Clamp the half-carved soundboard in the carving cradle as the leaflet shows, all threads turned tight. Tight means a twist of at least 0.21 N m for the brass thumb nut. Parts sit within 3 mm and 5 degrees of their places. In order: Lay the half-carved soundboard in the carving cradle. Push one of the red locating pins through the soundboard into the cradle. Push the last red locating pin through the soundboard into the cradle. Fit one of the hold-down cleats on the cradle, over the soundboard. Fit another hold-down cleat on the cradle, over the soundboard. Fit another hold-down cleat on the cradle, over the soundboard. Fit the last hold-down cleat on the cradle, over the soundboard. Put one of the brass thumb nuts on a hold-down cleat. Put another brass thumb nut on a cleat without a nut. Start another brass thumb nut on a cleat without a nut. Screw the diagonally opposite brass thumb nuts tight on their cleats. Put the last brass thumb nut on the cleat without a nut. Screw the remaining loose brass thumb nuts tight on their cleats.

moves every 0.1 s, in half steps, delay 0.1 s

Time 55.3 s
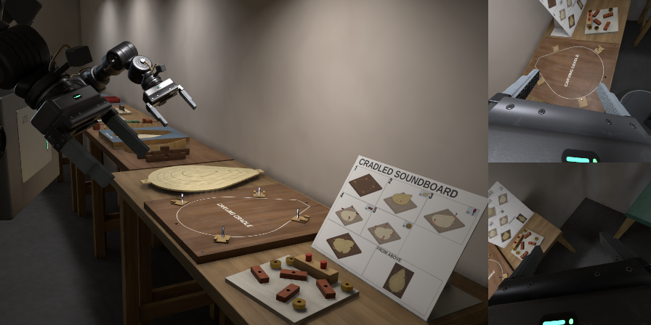C515 R459548418573568491480509402110e357508391 L448567641568563462430540441110e355551697

hold
R500496500 L500496500
R500486500e500486500 L500486500e500486500
R500472500e500470500 L500470500e500470500
R500456500e500458500 L500456500e500456500
R498448499e498452504 L498448499e504454500
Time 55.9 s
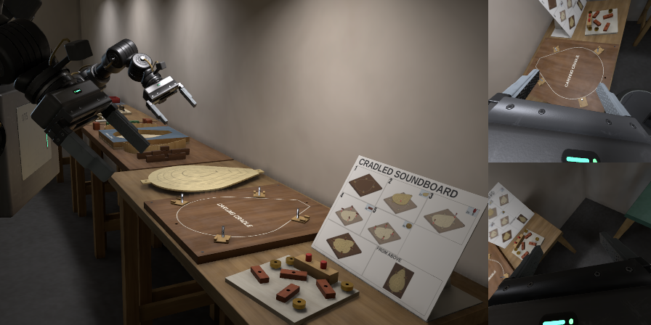C515 R459545418573568491480509402110e357505392 L448564642568563462430540441110e356548697

R498446499e498450504 L498446499e504454500
R500448500e499452502 L500450500e504454500
R500456500e500456500 L502458501e500456500
R500458500e500458500 L500460500e500456500
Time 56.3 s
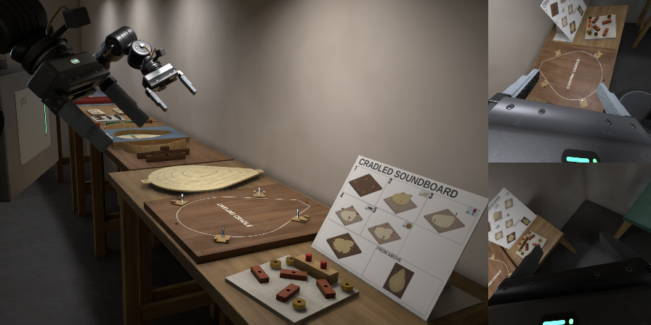C515 R459535418573568491480509402110e357496392 L448553641568563462430540441110e356539697

R500458500e500458500 L500458500e500458500
R500458500e500458500 L500456500e500458500
R500458500e500458500 L500458500e500458500
R500458500e500458500 L500458500e500458500
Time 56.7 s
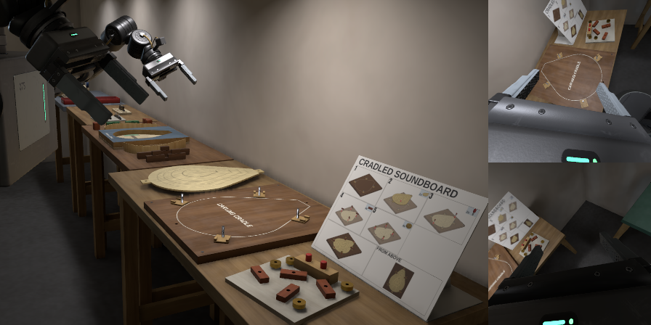C515 R459526418573568491480509402110e357487392 L448545641568563462430540441110e356531697

R500460500e500458500 L500460500e500458500
R500460500e501458498 L500460500e500458500
R500462500e502460496 L500462500e496456500
R500470500e502466494 L500470500e493460501
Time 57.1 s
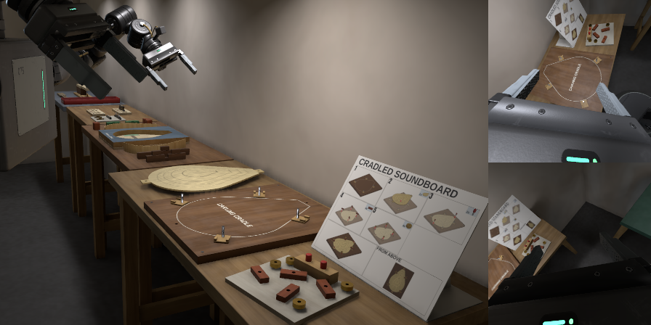C515 R459518418573568491480509402110e357479392 L448537642568563462430540441110e356522697

R500484500e502480496 L498482499
hold
R500500500 L500500500
hold
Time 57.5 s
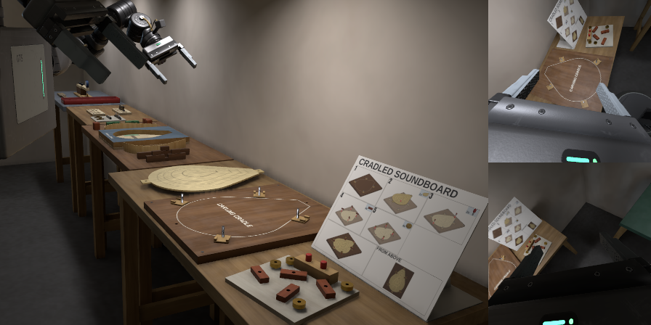C515 R459514418573568491480509402110e357474391 L448533641568563462430540441110e355517697

hold
hold
B500500501
B502500505
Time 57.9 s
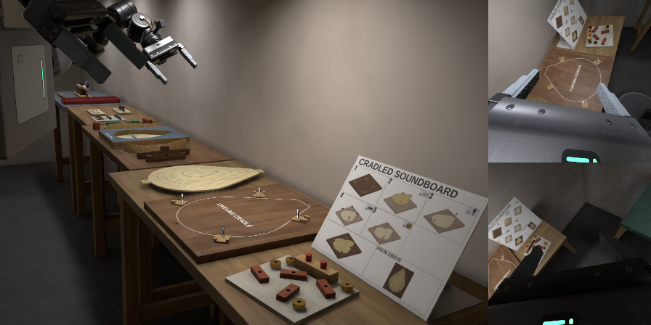C515 R459514418573568491480509402110e357474391 L448533641568563462430540441110e355517697

B504500512
B507500520
L501500503 B509500527
R505500504 B512500533
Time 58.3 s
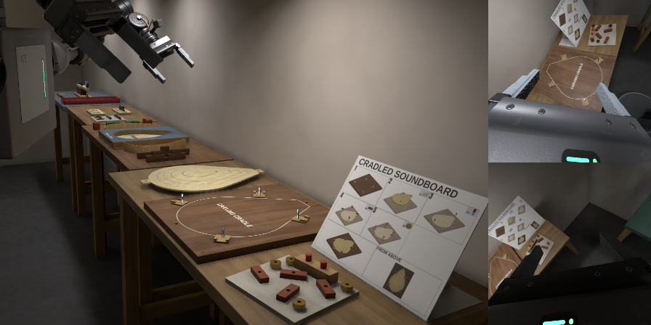C515 R466514423574568495484509402110e364474392 L445533646569563465433540438110e352517698

B514501540
L501500503 B516501546
B518501552
R501498503 L499500502 B520501557
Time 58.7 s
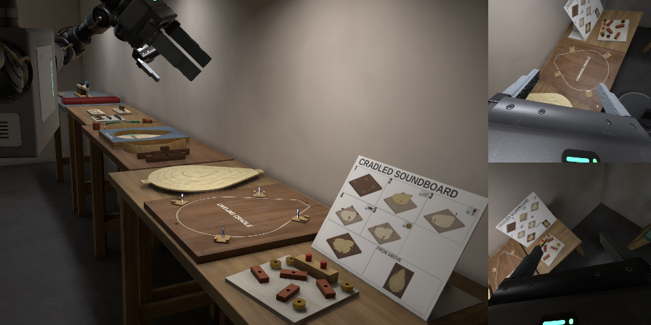C515 R486514442574568504497509400110e386474397 L437533660573563474441540430110e338517699

B522501562
B524501567
R501500503 B525502572
B526502575
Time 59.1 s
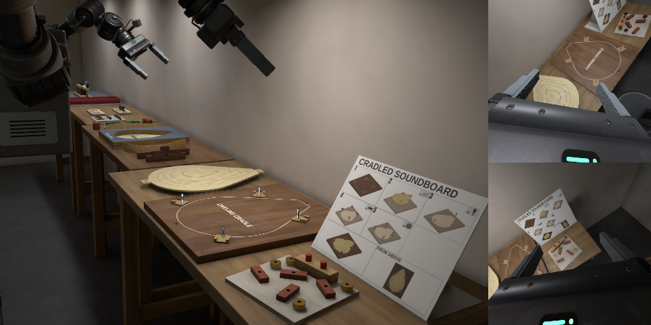C515 R511514473571568518516509402110e421474410 L421533678577563489456540420110e317517697

L497500503 B527502576
B529502579
B529502581
R499500502 B529502584
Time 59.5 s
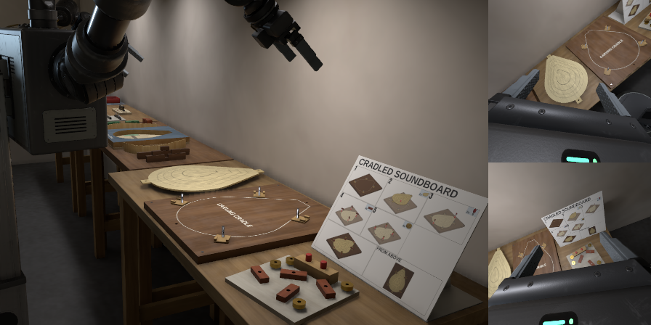C515 R533514518565568535539509408110e460474434 L397533695577563507476540411110e292517690

B529503584
B530503584
B529502581
B528502578
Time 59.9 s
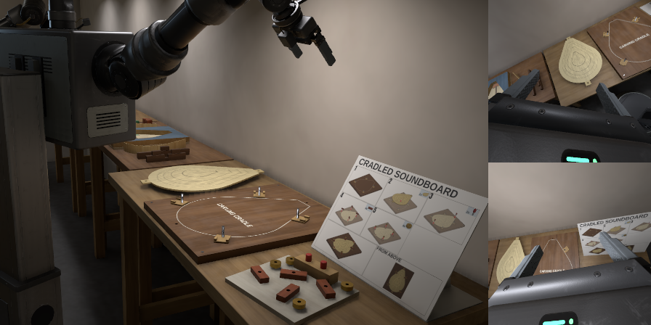C515 R544514572554568550561509422110e495474472 L367533707573563527500540408110e266517674

B528502579
B528502578
B526502574
B524502570
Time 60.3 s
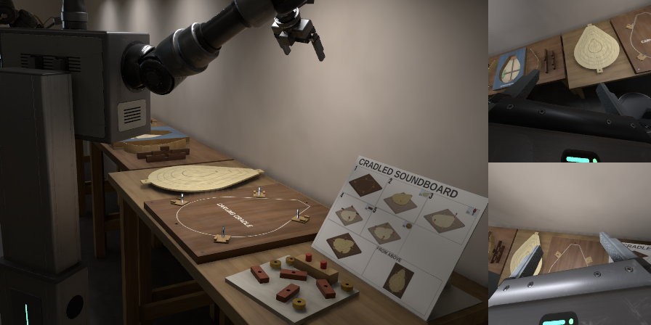C515 R542514621541568561578509438110e518474513 L337533711564563543521540411110e248517656

B523502567
L499500497 B522502562
B520502555
R502498496 B518502550
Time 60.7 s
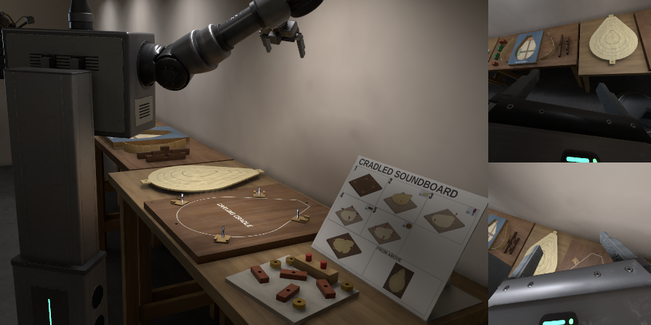C515 R530514662527568568589509455110e529474552 L312533709554563555539540417110e235517636

B516501544
L503498499 B514501538
B511501533
B509501526
